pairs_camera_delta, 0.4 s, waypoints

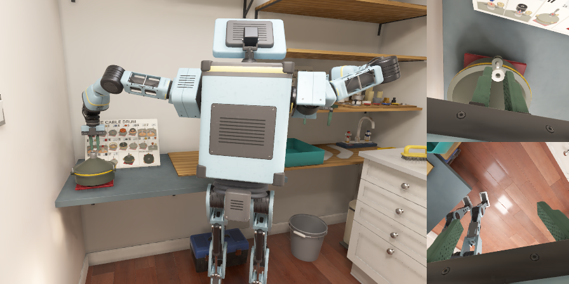R 546 -102 1406, -3 97 25, 98 8 -19, 110. L -634 29 1422, -3 97 25, 96 -5 28, 18. Base. Camera 1359, 3 -97 -25

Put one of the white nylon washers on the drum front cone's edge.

R: position x=+0 y=+0 z=+0 | L: position x=+2 y=+19 z=+0 grip=-4
